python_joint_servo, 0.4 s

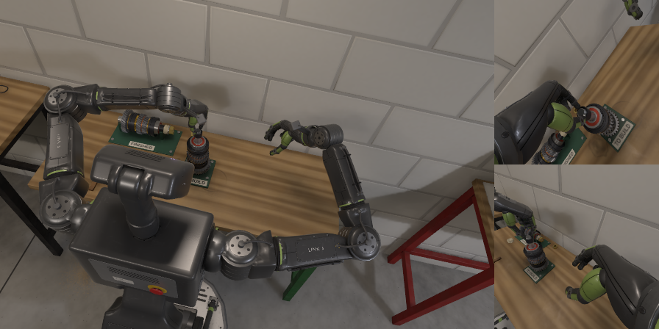R joints 86 72 -62 105 112 -69 23, 450 -242 1061, -16 48 -86, 93 36 2, 46, tips 15 17 124, 24 77 125, 6 77 126, -10 41 66, -21 39 60. L joints 103 28 -82 108 74 -79 59, 475 13 1026, 0 -1 -100, -92 39 0, 7, tips 16 -31 125, 15 -61 126, 7 -43 74, -10 -40 66, -21 -39 59. Torso joints 342. Base. Camera -280 -214 1895, 60 3 -80, 20 -97 12
right.servo_j([1.496, 1.263, -1.076, 1.839, 1.947, -1.197, 0.409])
right.gripper.move(0.046)
right.move_thumb(0.015, 0.017, 0.124)
right.move_index(0.024, 0.077, 0.125)
right.move_middle(0.006, 0.077, 0.126)
right.move_ring(-0.010, 0.041, 0.066)
right.move_little(-0.021, 0.039, 0.060)
left.servo_j([1.803, 0.496, -1.439, 1.878, 1.297, -1.378, 1.024])
left.gripper.move(0.007)
left.move_thumb(0.016, -0.031, 0.125)
left.move_index(0.015, -0.061, 0.126)
left.move_middle(0.007, -0.043, 0.074)
left.move_ring(-0.010, -0.040, 0.066)
left.move_little(-0.021, -0.039, 0.059)
torso.move(0.342)
base.move(0.000, 0.000, 0.000)

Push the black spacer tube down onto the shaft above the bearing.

right.servo_j([1.495, 1.264, -1.076, 1.840, 1.947, -1.196, 0.409])
right.move_thumb(0.015, 0.017, 0.125)
right.move_index(0.023, 0.077, 0.125)
right.move_ring(-0.010, 0.041, 0.065)
right.move_little(-0.021, 0.039, 0.059)
left.servo_j([1.794, 0.498, -1.445, 1.885, 1.285, -1.373, 1.030])
left.gripper.move(0.006)
left.move_thumb(0.015, -0.031, 0.124)
left.move_index(0.015, -0.062, 0.126)
